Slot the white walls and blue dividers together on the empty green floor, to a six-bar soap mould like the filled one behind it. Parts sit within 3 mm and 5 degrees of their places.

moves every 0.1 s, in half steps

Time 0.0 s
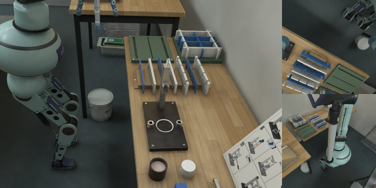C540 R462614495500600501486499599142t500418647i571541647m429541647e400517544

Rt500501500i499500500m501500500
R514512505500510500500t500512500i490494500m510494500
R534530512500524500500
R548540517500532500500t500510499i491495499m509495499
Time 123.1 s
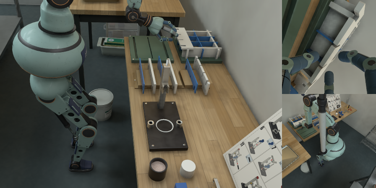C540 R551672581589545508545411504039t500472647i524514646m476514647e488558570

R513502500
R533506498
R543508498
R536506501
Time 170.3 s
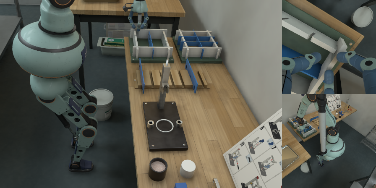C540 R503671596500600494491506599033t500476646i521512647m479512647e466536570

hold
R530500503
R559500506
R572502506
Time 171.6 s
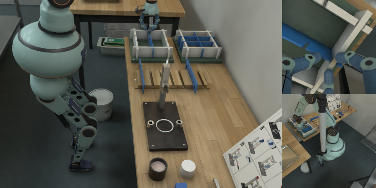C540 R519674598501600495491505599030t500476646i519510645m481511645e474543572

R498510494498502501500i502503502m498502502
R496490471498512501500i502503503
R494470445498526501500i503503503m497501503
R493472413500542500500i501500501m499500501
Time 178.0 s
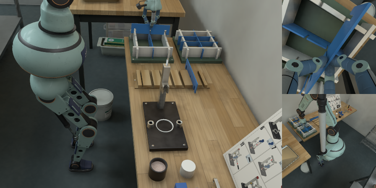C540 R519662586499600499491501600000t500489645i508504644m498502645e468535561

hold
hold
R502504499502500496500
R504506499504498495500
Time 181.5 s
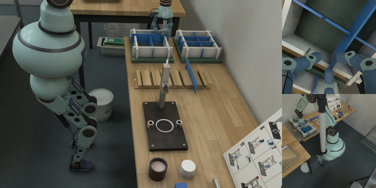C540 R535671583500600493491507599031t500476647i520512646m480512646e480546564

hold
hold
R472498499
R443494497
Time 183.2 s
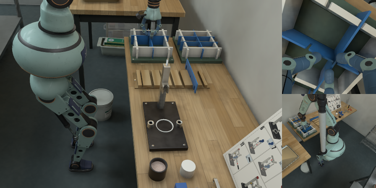C540 R521673581500600494495506600032t500476647i521513647m479512647e475540563

R549472431500542500500i502500501m498501501
R558488417500552500500i499499499m501499499
R565500409502556499500
R565500409502556499500
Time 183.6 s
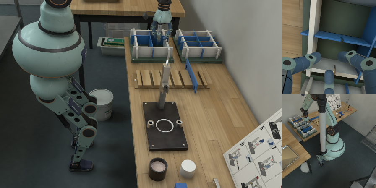C540 R533669564498600496531505595033t500476647i521513647m479513647e478542554

R562500409502556499500
R562500409500556497500
R562500409500556497500
R562502409500556497500
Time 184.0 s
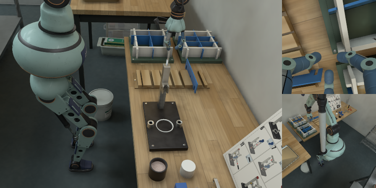C540 R547669545498600498567503574033t500476647i521512647m479512647e485547545

R563500408500556497500
R563500411500556497500
R561500412500556497500
R561504412500556497500
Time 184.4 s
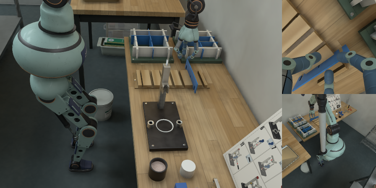C540 R560669525498600500592502540033t500476647i521512647m479512647e492556535

R553516423499552496500
R540526440499544496500
R523520468499526498500
R507508490
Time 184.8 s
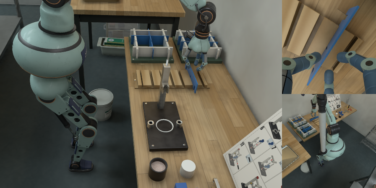C540 R569673512499600500600501509033t500476647i521512647m479512647e497566528

R500500500499500498500
R498500501
Rt500506500i496497500m505497500
R500506503
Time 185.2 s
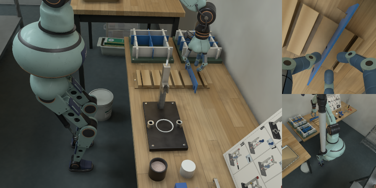C540 R569673512500600500600500509031t500477647i520512647m480512647e497566528

R498514504t500506500i496497500m505497500
R496524505t500504500i495497500m504498500
R497530502t500506497i492496496m508495496
R497528500t500501500i497499500m502499500
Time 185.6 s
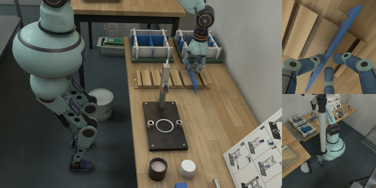C540 R569678513500600500600500509016t500484646i514508646m486508646e498568528

R497520500
R497512500
hold
hold
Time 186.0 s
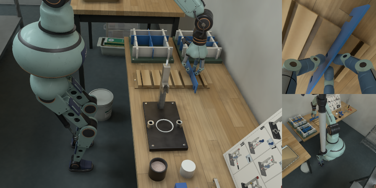C540 R568681512500600500600500509016t500484647i514508647m487508647e499569528

hold
Rt500504500i497498500m504498500
Rt500505500i495497500m505497500
Rt500506500m505497500
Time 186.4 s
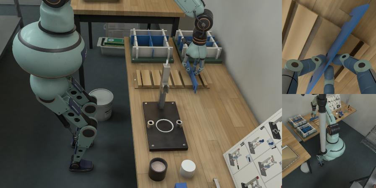C540 R568681512500600500600500509010t500487647i511507647m489507647e498569528

Rt500506500i495497500m505497500
Rt500500499m505496499
Rt500504498i496497498m504497498
Rt500515492i484490489m516490489
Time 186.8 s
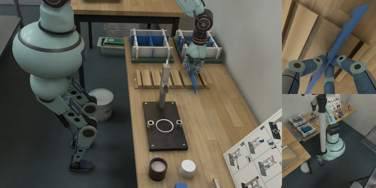C540 R568681512500600500600500509004t500488647i508505647m493505647e498569528

Rt500525485i475484478m525484478
R500496500t500528481i471481472m530481472
R500464500i472481474m528481473
R500426500i471482473m529482472
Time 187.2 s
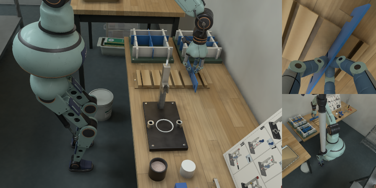C540 R568678512500600500600500509000t500491646i505504645m495505646e498568528

R491406512500492500500t500526482
R479410528500484500500
R461442549500468500500m529481473
R448478564500452500500
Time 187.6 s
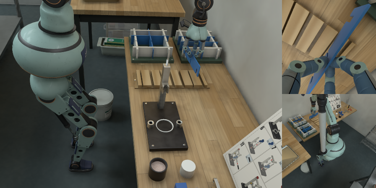C540 R564661518501600500598499522000t500491646i505505645m495505645e490554532

R442498573501444502500
R441502574500442503500
R441502574500442503500
R441502574501442502500
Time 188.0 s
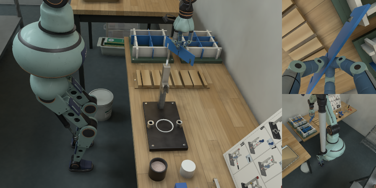C540 R551661534500600499580500561000t500491646i505505645m495505645e483545539

R441502574500442500500
R442502573500444500500
R441500574500444503500
R441500574500442503500
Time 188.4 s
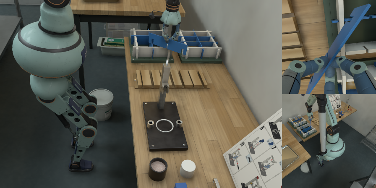C540 R538661550501600499547500588000t500491646i505505645m495505645e476538547

R441502574501442502500
R441502574501444502500
R444502569500446500500
R449502563500450500500
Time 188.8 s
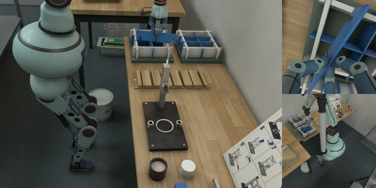C540 R525662566501600499506501600000t500491646i505505645m495505645e469534553

R468500541501468502500
R488500517
R498500501
hold
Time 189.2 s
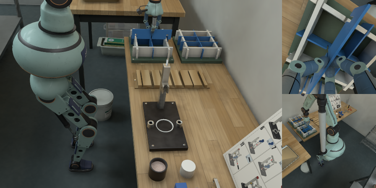C540 R521662571500600499491501600000t500491646i505505645m495505645e467533555

hold
hold
R502508499
R503516498
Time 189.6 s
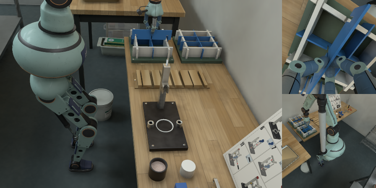C540 R521663571500600500492500600000t500491646i505505645m495505645e468533555

R503520498499498498500
R502520499
R500520500
R500524500
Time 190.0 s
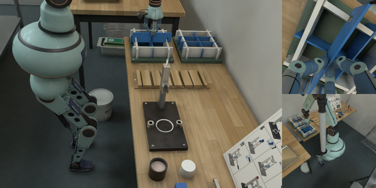C540 R521667571501600499491501600000t500491646i505505645m495505645e470535556

R500530500t500526483
R500530500
R500530500
R498528501
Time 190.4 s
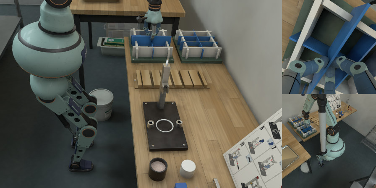C540 R521672571501600499491501600000t500491646i505505645m495505645e474538557

R500520500
hold
hold
R497506500t500520488i478485482m523485481
R500504500t500507497i492495495m509494495
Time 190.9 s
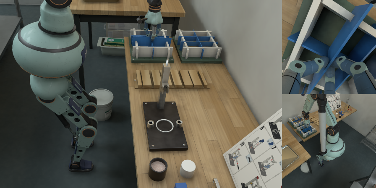C540 R522673571501600499491501600000t500491646i505505645m495505646e474539557

R500502500t500499500i501500500m499500500
R497498500t500497500i502501500m497501500
R482488496501500502500t500495499i504502499m496502499
R464474492t500486500i512506500m486506500
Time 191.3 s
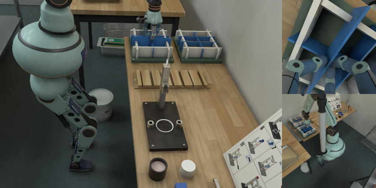C540 R520672571500600499491501600007t500488646i508507646m492507646e473537556

R448464491t500488500i515506500m485506500
R441466491i514505501m486505500
R449480485494500502500t500498500i505502501m495502500
R463496480488500501500m500500501
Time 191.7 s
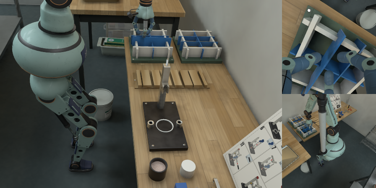C540 R509665568501600498491502600035t500476646i522513646m477513646e464530554

R480510487
R494520495i499499500
R500524500
R500526500
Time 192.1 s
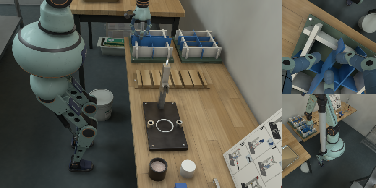C540 R506668566501600495491505599030t500476646i519510644m479512646e464531555

R499526498
Ri505504504
Ri507505506
Ri509506506m496503503
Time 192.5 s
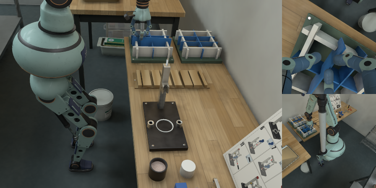C540 R506668567501600495491505599025t500476646i515509642m482510644e465531555

Ri511506507m495504504
hold
Ri503501501m499501501
Rm501499499
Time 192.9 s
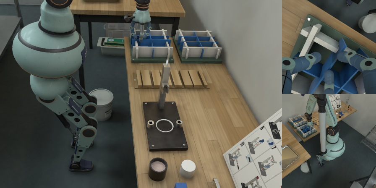C540 R506671566500600495491505599035t500476646i522513648m478513648e466532556

R500504500i501500499
R501508502
R501510502i500500499
hold
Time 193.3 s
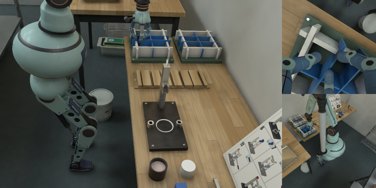C540 R506672566500600494491506599033t500476646i522513647m479512647e467533556

Ri499500500
hold
Ri499499500
R514500499
R542498503
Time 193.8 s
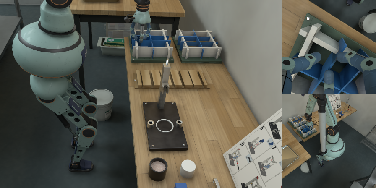C540 R507672566501600494491506599033t500476646i521512646m479512647e468534556

R564498505
R572498506
R558504504499500498500
R528510504
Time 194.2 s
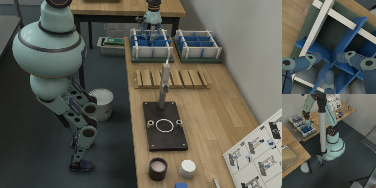C540 R521672567500600494491506599032t500476646i521512646m479512647e474538557

R506516501
R497518500500500500500
R497516500
Ri501501501
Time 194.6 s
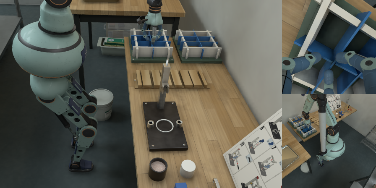C540 R522674568501600494491506599030t500476646i519510645m480511645e475539557

Ri502502502m499502502
Ri503503503
Ri504504503m497503503
R499500498t500491500i513509503m488509503
R496472498i516511503m486510503
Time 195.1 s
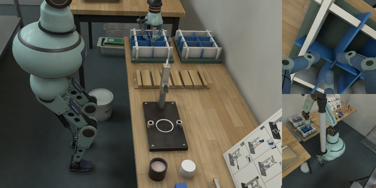C540 R521673568500600494491506599041t500471646i524514647m476514647e475539557

R489444498i515510502m486509502
R476426498i503502500m496502500
R463426497i497498499m502498499
R452430496
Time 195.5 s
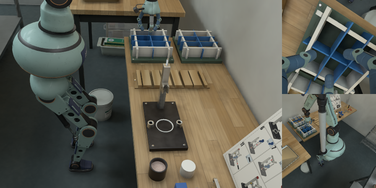C540 R515658567501600494491506599054t500467646i531518647m470518647e464530554

R449438495i497497499
R452448496
R466464498
hold
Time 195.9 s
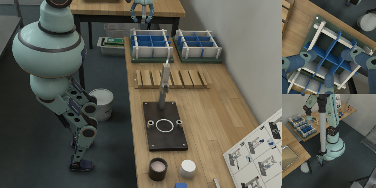C540 R506648566501600494491506599051t500467646i529516646m471517647e450523551

R497498500
hold
hold
hold
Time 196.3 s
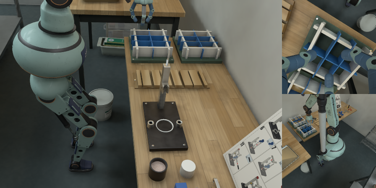C540 R506648566500600494491506599051t500467646i529516646m471517647e450523551

hold
hold
hold
hold
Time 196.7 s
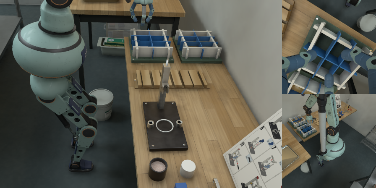C540 R506648566500600494491506599051t500467646i529516646m471517647e450523551

hold
hold
hold
hold
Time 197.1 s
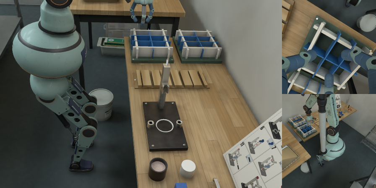C540 R506648566500600494491506599051t500467646i529516646m471517647e450523551

done
